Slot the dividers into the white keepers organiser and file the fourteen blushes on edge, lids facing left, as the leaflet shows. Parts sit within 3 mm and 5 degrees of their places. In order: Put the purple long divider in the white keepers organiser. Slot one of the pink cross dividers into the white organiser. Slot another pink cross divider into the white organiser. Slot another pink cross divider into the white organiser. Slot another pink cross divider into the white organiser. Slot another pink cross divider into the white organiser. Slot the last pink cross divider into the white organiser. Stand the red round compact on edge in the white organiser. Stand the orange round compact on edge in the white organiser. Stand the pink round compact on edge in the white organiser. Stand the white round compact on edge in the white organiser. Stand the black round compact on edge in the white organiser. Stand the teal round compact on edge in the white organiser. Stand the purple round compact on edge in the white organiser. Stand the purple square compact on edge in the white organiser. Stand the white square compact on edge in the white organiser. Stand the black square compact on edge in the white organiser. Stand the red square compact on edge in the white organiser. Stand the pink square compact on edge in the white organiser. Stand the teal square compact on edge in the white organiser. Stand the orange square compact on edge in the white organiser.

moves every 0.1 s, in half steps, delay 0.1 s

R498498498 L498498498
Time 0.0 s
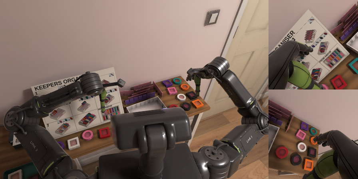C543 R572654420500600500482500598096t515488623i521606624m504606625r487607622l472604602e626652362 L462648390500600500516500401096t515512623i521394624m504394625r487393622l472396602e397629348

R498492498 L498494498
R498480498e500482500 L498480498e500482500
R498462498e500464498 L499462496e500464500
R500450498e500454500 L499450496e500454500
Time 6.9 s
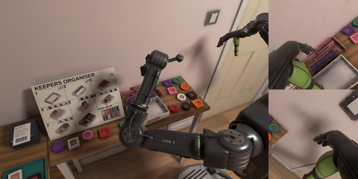C543 R632635480500600499445501583096t515488623i521606624m504606625r487607622l472604602e705634448 L519645421506600501525499403096t515512623i524395624m506394625r490460566l478461560e498641339

L430558493499508508500e508550473
L443550488499506508500e507538477
L459536489499504506500e506528483
L477522493e505518491
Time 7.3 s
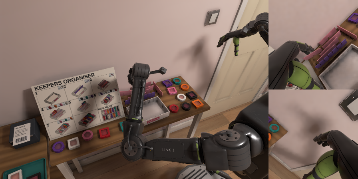C543 R632635480500600499445501583096t515488623i521606624m504606625r487607622l472604602e705634448 L503659420501600500518500402096t515512623i524395624m506394625r490460566l478461560e500652333

L492506497
R500498498
hold
hold
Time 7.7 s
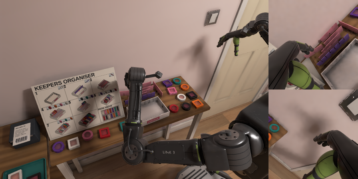C543 R632635480500600499445501583096t515488623i521606624m504606625r487607622l472604602e705634448 L500662419500600500517500401096t515512623i524395624m506394625r490460566l478461560e500654332

L500498498
hold
hold
L501496496
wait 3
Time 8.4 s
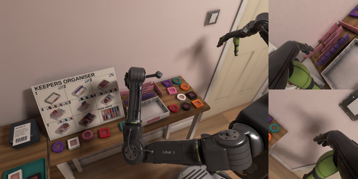C543 R632635480500600499445501583096t515488623i521606624m504606625r487607622l472604602e705634448 L500661419500600500517500401096t515512623i524395624m506394625r490460566l478461560e500654332

L511510491500498500500t500495501i500508501m500505500
L522524485500494500500t500489501i500514501m500511500
L538542475500488500500t500487501i500514500m500512500
L551558466500484500500t500487500i500511500m500512500
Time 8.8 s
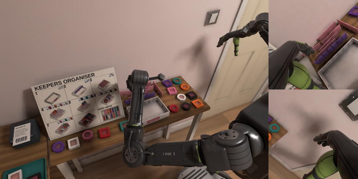C543 R632635480500600499445501583096t515488623i521606624m504606625r487607622l472604602e705634448 L503665417500600500520500402085t515504624i524406626m506402625r490460566l478461560e501656330

L560566462500484500500t500488500i500512500m500512500
L560566462500482500500t500487500i500513500m500512500
L557566463500482500500t500487500i500512500m500512500
L555564465500484500500t500489500i500512500m500512500
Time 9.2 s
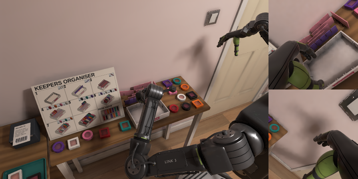C543 R632635479500600499445501583096t515488623i521606624m504606625r487607622l472604602e705634448 L515680409500600500533500406054t515489624i524421625m506417625r490460566l478461560e503663321

L544548472500488500500t500490500i500512500m500512500
L529530480500492500500t500491500i500511500m500512500
L515514490t500491500i500506500m500511500
Lt500491500i500504500m501505500
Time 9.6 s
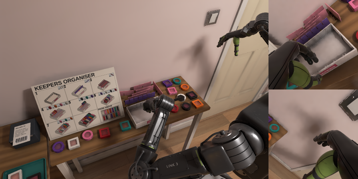C543 R632635480500600499445501583096t515488623i521606624m504606625r487607622l472604602e705634448 L524689404500600501541501409027t515476624i524436626m506432625r490460566l478461560e507669315

Lt500496500m501504500
Li500501500m500501500
L500500498t500495498i499503499m500505499r500500499l501500499
L500510500t500496499i499502499m500502499
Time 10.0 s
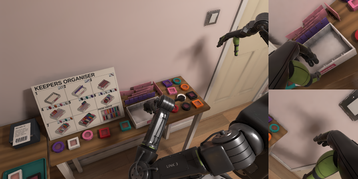C543 R632635480500600499445501583096t515488623i521606624m504606625r487607622l472604602e705634448 L524689404500600500541500409018t515470624i524438626m506437625r490460566l478461560e507669315

L500520500t500499500i500499500m500500499r501500500l501500500
L500530500500498500500m500498501r500500501
L500534500m500499501
L500530500
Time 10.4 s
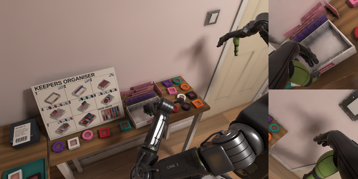C543 R632635480500600499445501583096t515488623i521606624m504606625r487607622l472604602e705634448 L524695405500600500542500409015t515468624i524438625m506438625r490460566l479461560e508671314

L500522498
L500510498
hold
hold
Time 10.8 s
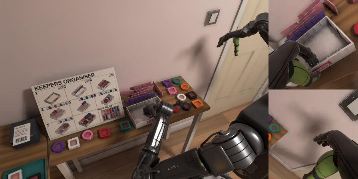C543 R632635480500600499445501583096t515488623i521606624m504606625r487607622l472604602e705634448 L524699405500600500542500409016t515468624i524438625m506438625r490460566l479461560e509673313

Lt500496500i500505500m500505500
hold
Lt500496500i500505500m500506500
Lt500496500i500505500m500506500
Lm500501499
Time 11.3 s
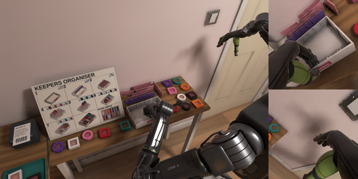C543 R632635480500600499445501583096t515488623i521606624m504606625r487607622l472604602e705634448 L524699405500600500542500409007t515464624i524442626m507442626r490460566l479461560e509673313

Lt500496500i500500499
Lt500498499i499503499m499504498r500500499
Lt500494498i499505498m499507498r500500498l500500498
Lt501492497i499507498m499509497r500500497l500500497
Lr500500497
Lt501490497i499506498r500500497l501500497
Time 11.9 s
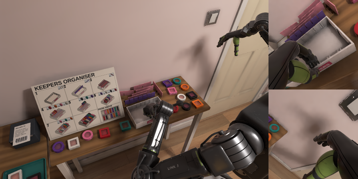C543 R632635480500600499445501583096t515488623i521606624m504606625r487607622l472604602e705634448 L524699405500600500542500409003t515462624i524444625m506444626r490460565l479461558e509672313

Lr500500497
Lr500500497l501499498
Lr500500497l500500498
L503500492
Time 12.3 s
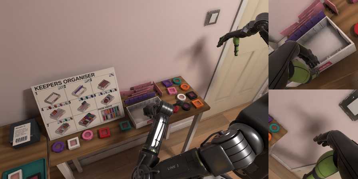C543 R632635480500600499445501583096t515488623i521606624m504606625r487607622l472604602e705634448 L524699405500600500542500409003t515462624i524444625m506444626r490460561l479460555e509672313

L506498485r500499497l500500498
L511498475
L514500470
L514500470t500491497i498506498r499499499l500499499
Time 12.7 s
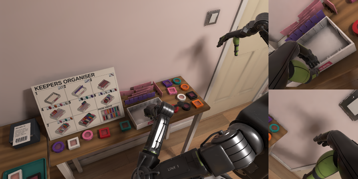C543 R632635480500600499445501583096t515488623i521606624m504606625r487607622l472604602e705634448 L525699403500600500542500409003t516462624i524444625m506444626r490459558l479460553e509672311

L512498471t500492497m500507497
L509498475498500500500t500491497r500499499l500499499
L509500481t499492497i499504498r500499499l500499499
Lt499494498i500503499m499506498
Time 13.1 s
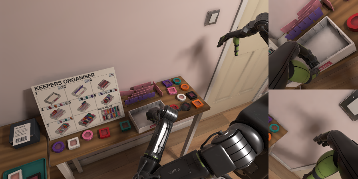C543 R632635480500600499445501583096t515488623i521606624m504606625r487607622l472604602e705634448 L527699397500600500542500409002t516462624i523445625m507444626r490459557l478459552e509671306

Lr500499499
L501498496t500493498i500505499m499507497
Lt500491497i499506498m500508496
Lt500493497i499505498m500506497
Lt500498499i500501499m500502499
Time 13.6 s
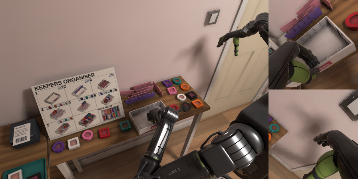C543 R632635480500600499445501583096t515488623i521606624m504606625r487607622l472604602e705634448 L528699396500600500542500409002t515462624i524445625m507444626r490457556l478458551e509671305

Lt500501500i500498500m499498500
Lt500503500i500496500m499496500
Lt500505500i500495500m499495500
Lt500504500
Lt500502500m500497500r500501502l500501501
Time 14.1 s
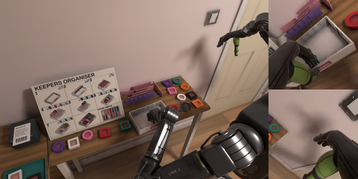C543 R632635479500600499445501583096t515488623i521606624m504606625r487607622l472604602e705634448 L528699396500600500542500409009t515465624i524441625m506440626r490457556l478458551e509671305

Lr500501504l500502504
Lm501500499r500503505l501503504
L500492498t500501501r500501506l501501505
L500484498
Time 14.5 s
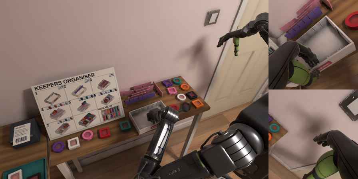C543 R632635480500600499445501583096t515488623i521606624m504606625r487607622l472604602e705634448 L528699396500600500542500409014t515467624i524439625m506438626r490459560l478460554e509671305

L500470502r500499503l500499503
L498462512t500499500i500501500m500501500r500500503l500500503
L498470546500502500500t500494498i499503499m500503499r500500502l500500501
L495482580t500498500i500502500m500503500l500501501
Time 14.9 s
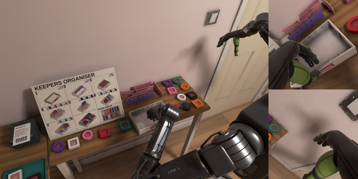C543 R632635479500600499445501583096t515488623i521606624m504606625r487607622l472604602e705634448 L528694397500600500542500409014t515468625i524439625m506438625r490459564l478460558e508670308

L493488596500502500500t500496499m500501499
L493488600t500500501i500501501m500501501r500500501
L493488598502502502500t500497499i500502499m500502499r499500500l501500500
L493488598t500502501i500501500m500499501
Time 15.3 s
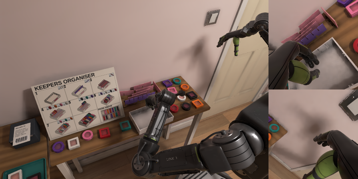C543 R632635480500600499445501583096t515488623i521606624m504606625r487607622l472604602e705634448 L527691417500600499540499408008t515464624i524441626m506441625r490459566l478461559e510673329

L493488598502502500500t500501500m500501500
L491488596m500500501
L492488592504502503500r501500500
L493488584504502503500
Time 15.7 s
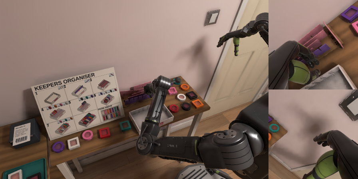C543 R632635480500600499445501583096t515488623i521606624m504606625r487607622l472604602e705634448 L525688438500600499539499408008t515465624i524442626m506442625r489460566l479461559e514670349

L494492562
L495494538
L496498514
hold
